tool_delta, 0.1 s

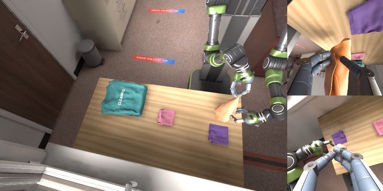R 422 860 406, -3 89 -46, -86 22 47, 0, tips 0 -6 146, 12 3 147, -12 3 148. L 472 1074 365, -51 72 47, -67 0 -74, 23, tips 0 20 145, 12 -20 147, -12 -19 147. Base. Camera 2022, -10 89 44, 99 11 0

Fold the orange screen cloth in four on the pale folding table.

R500500500t500514493i500489495m500487494 L500500500500500500490t500495500i500505500m500506500 B500500500
